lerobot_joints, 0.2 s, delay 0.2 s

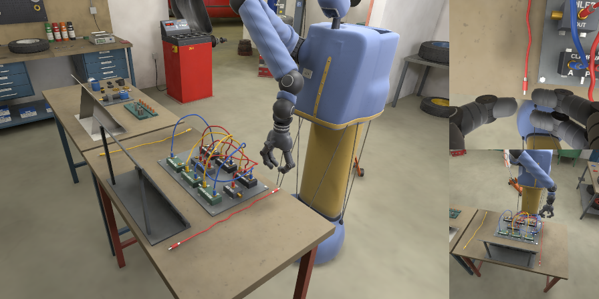R joints 123 -9 -124 99 -47 26 -73, 648 246 127, 0 0 -100, 2 -100 0, 16, tips 0 -20 159, 15 18 160, -15 18 160. Torso joints 698. Base. Camera 1446 938 830, -52 -68 -51, -80 60 1
{"j1.pos": 122.7, "j2.pos": -9.2, "j3.pos": -123.8, "j4.pos": 98.7, "j5.pos": -46.6, "j6.pos": 26.1, "j7.pos": -72.6, "grip.pos": 10, "thumb_x.pos": 0.0, "thumb_y.pos": -19.9, "thumb_z.pos": 158.8, "index_x.pos": 15.2, "index_y.pos": 18.2, "index_z.pos": 160.0, "middle_x.pos": -15.2, "middle_y.pos": 18.1, "middle_z.pos": 160.3, "t1.pos": 697.6, "forward.pos": 0.0, "left.pos": 0.0, "turn_left.pos": 0.0}

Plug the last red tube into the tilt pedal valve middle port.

{"j1.pos": 118.7, "j2.pos": -10.9, "j3.pos": -123.7, "j4.pos": 95.5, "j5.pos": -51.4, "j6.pos": 24.7, "j7.pos": -75.2, "grip.pos": 10, "thumb_x.pos": 0.0, "thumb_y.pos": -19.7, "thumb_z.pos": 158.5, "index_x.pos": 15.2, "index_y.pos": 18.6, "index_z.pos": 160.0, "middle_x.pos": -15.2, "middle_y.pos": 18.1, "middle_z.pos": 159.9, "t1.pos": 698.4, "forward.pos": 0.0, "left.pos": 0.0, "turn_left.pos": 0.0}
